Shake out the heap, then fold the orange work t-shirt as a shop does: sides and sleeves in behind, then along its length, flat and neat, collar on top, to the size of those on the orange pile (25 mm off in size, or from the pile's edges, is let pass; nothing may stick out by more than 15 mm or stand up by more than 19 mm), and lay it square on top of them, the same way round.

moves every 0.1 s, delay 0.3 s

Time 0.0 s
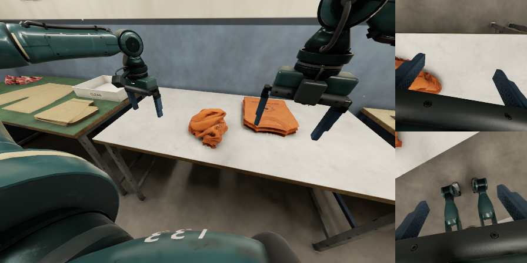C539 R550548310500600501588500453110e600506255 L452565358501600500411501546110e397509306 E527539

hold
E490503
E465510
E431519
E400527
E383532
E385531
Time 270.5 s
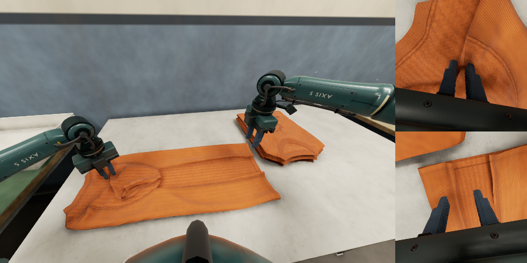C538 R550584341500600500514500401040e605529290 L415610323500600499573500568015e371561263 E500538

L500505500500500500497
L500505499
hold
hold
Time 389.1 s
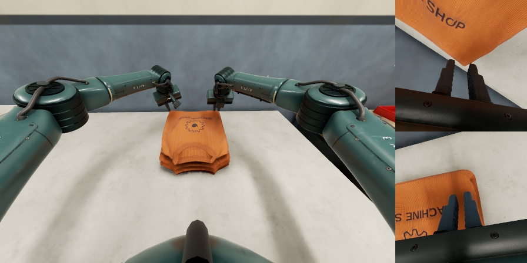C538 R524581401500585552600500501011e564532309 L466581403503586551410525464022e428531309 E500538

L493499502500487490500
R500500499 L493499501500486490500
L493499501499486490500
L492500502499487490500
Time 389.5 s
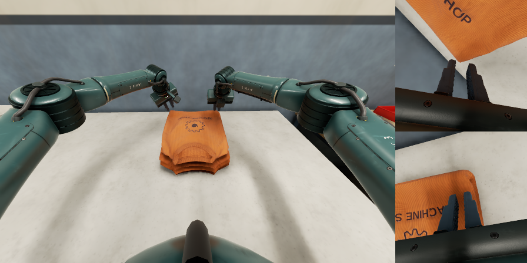C538 R524581401500585552600500501011e564532309 L463580403506586551423536447019e426531309 E500538

R500499500 L493500502499487490500
L493500502500486491500
L493499501500486491500
R500500499 L492500501499487490500
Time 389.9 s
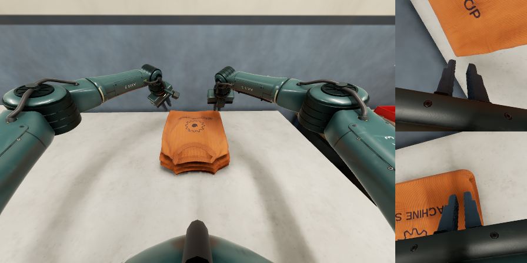C538 R525581401500585552600500501011e565532309 L460580404508586551441545433019e424532308 E500538

L492500502499487490497
R500499500 L493500502499487490500
R500499500 L493500502500486490500
L492500502500486490500
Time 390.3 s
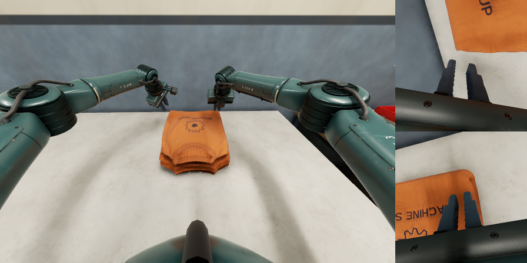C538 R525580401500585552600500501011e565532309 L457580405510585552462551423019e421532308 E500538

R500500499 L493500501499487491500
L493500501498487490500
R501499500 L493500501498487490500
L492501502498486490500
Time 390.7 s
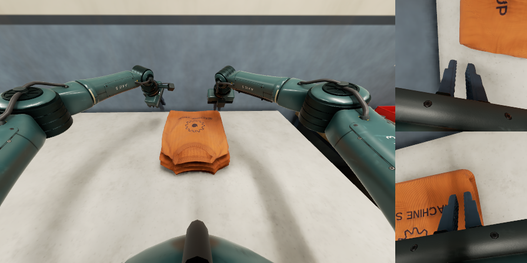C538 R525580400500585552600500501011e565531309 L454580406511584553486554417016e419533307 E500538

R500499500 L493501502498487490500
L493502502497487490500
R500499499 L493503501497487490500
L494503501497487490500
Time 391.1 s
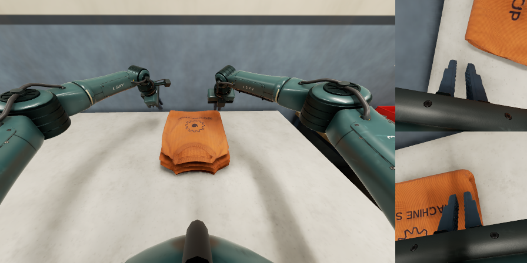C538 R525580400500585552600500501011e565531309 L451580406513584553510552415016e417534307 E500538

L493503501498487490500
L493504502498487490500
R501500500 L493504502497487490497
L493504502497487490497
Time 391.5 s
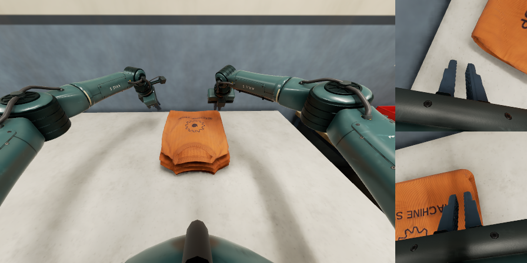C538 R525579400500585552600500501011e566531308 L448581407516584552532545417016e417535307 E500538

R501499499 L493505501498487490500
L492506501498487490500
L492505502497487489500
R500500500 L493505502497487490500
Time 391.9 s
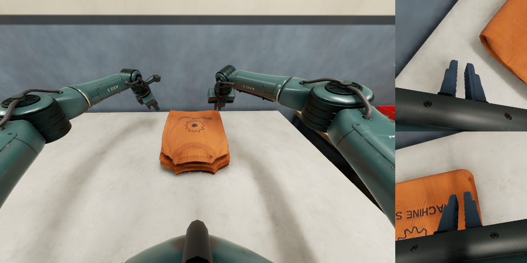C538 R525579400500585552600500501011e566531308 L445583408518584551553536423013e416537307 E500538

L493506502498487490500
L493506501498487490500
R500499500 L493507501497487490500
L493506502497487490500
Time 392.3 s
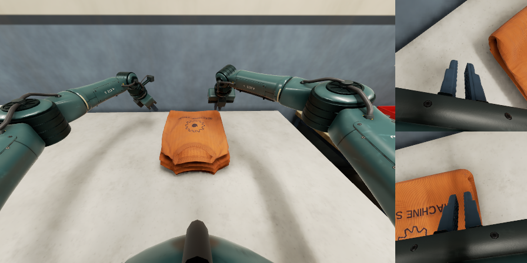C538 R525579400500585552600500501011e566531308 L442585408520583552571524434013e415539306 E500538

L492507502498487490500
L492507502498487490500
R500500499 L492508502497487490500
L493507502497487490500
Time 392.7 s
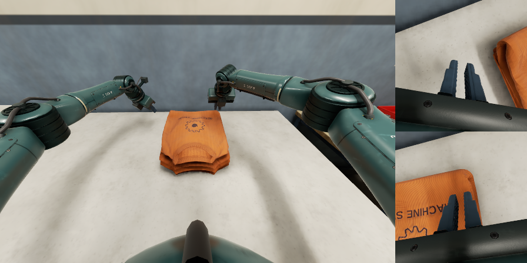C538 R525579400500585552600500501011e566531308 L439587409523582553585510448013e414541306 E500538

R501500500 L493507502498487490500
L494506501498489492500
L496505501498492494500
R500500500 L498502501
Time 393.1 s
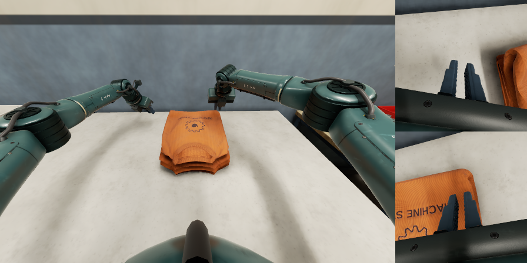C538 R525579400500585552600500501011e566530308 L436591410525581554594495465013e413543306 E500538

L499500500500499499500
hold
hold
R500500502501500500500 L505495501500499501500
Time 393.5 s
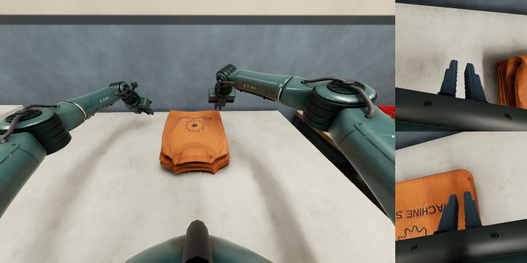C538 R525579400500585552600500501011e566530308 L435592410525580555596487475013e412544306 E500538

R500500505 L511489501501497502500
R500500508502500501500e496501500 L520483502501495503500e504483502
R499500511502500501500e490502502 L525482502501493503500
R499501513503500500500e489506502 L529484502501493503500
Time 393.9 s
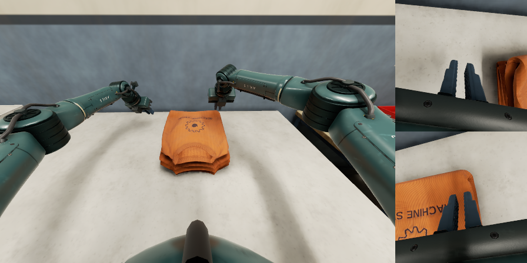C538 R525579400500585553600500501011e566531308 L436591410524580555596488476013e412544305 E500538

R499503513503500500500e489508502 L530490502501493503500
R500504514503500500500 L533495503501492504500
R500505515503500500500 L537499504501492504500
R500508514503500500500 L536501504501492504500
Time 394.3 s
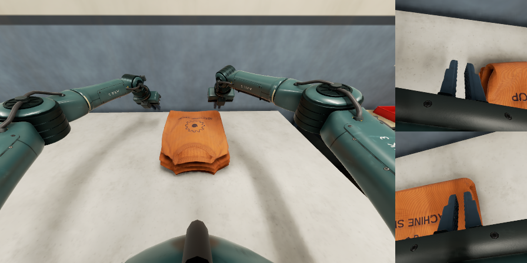C538 R525579405500583556600500501011e563532309 L446584411515580558599492485013e416537307 E500538

R499512512503500500500 L532503503500493504500
R498517507 L523508501500494503500
R498521502502500500500 L512515499
R498522498 L504520497500498501500
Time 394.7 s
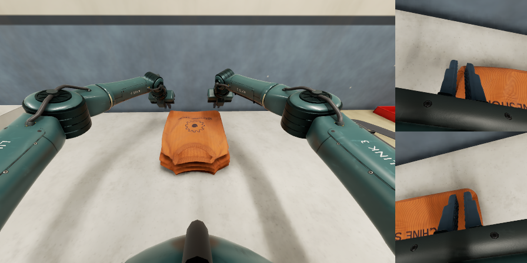C538 R525582411499581559600500501011e557536310 L461584412504580560600498496013e428535310 E500538

R499519497 L501520497
R499512497 L501514497500500500497
L500506499500500499496
L500501500500500500509
